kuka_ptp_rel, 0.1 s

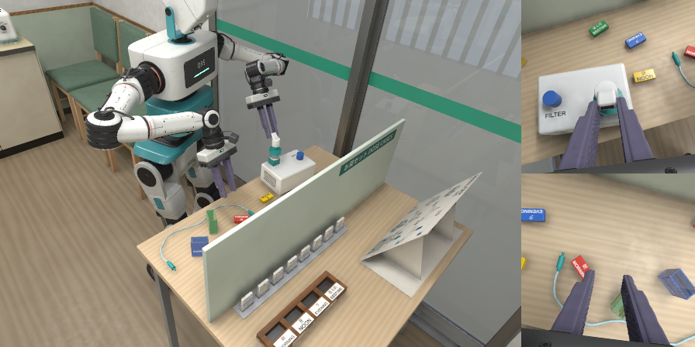R joints 100 67 -108 131 -112 77 82, 416 -282 178, 32 -8 -95, -24 -97 0, 36. L joints 67 38 -70 132 -127 89 58, 427 59 221, 46 -26 -85, -48 -88 1, 23. Torso joints 389. Base. Camera 867 -1079 972, -31 73 -62, 90 42 5

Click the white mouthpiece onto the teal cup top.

L: PTP_REL {A1 0.29, A2 -0.60, A3 -0.14, A4 -0.55, A5 0.46, A6 0.82, A7 0.14}
L: GRIP(12.7)
